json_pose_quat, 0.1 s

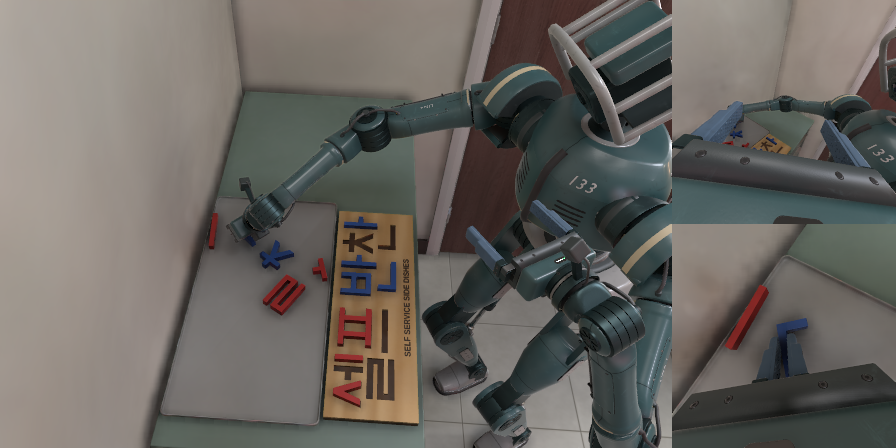R 633 -406 833, 17 -55 -81, -96 -29 0, 11. L 347 124 1290, 5 -100 -7, -100 -5 0, 110. Base. Camera 825 531 1946, -28 -59 -76, -91 41 2
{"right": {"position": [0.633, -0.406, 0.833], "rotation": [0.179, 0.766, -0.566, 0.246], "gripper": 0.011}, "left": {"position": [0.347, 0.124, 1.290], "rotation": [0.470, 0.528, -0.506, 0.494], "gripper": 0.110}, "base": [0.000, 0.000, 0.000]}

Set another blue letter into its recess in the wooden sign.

{"right": {"position": [0.631, -0.405, 0.853], "rotation": [0.177, 0.771, -0.559, 0.248], "gripper": 0.000}}
